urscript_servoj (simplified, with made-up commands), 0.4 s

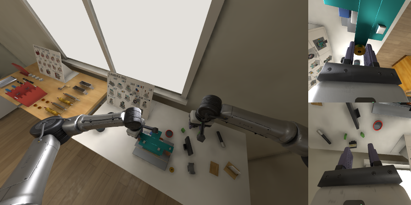R joints 88 41 -95 109 -94 84 -113, 493 -168 275, 1 0 -100, -2 100 0, 42. L joints 65 39 -80 117 70 -94 151, 431 136 208, 0 0 -100, -96 27 0, 27. Torso joints 459. Base. Camera 233 12 780, 59 9 -80, 16 -99 0
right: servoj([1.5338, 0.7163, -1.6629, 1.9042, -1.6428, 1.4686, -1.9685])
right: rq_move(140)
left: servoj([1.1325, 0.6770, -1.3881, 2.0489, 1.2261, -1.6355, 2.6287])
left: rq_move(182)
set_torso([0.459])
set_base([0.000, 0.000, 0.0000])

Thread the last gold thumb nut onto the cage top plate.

right: servoj([1.5065, 0.6959, -1.7092, 2.2181, -1.7161, 1.4622, -2.1154])
left: servoj([1.1339, 0.6792, -1.3875, 2.0499, 1.2282, -1.6376, 2.6295])
left: rq_move(255)
set_torso([0.455])
set_base([0.000, 0.000, -0.0001])
